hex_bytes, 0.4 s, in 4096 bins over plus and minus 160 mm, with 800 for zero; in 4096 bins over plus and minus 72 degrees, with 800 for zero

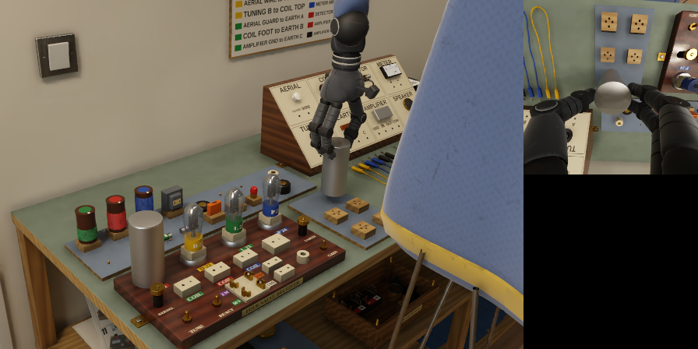R 192 518 1213, 0 100 0, -74 0 -68, 48, tips 0 -35 176, 15 37 178, -15 36 178. Base. Camera 670, 2 44 90, 100 -4 0

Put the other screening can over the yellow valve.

810B4A4887FD8017F2C7D800800800800800800800800800800800800
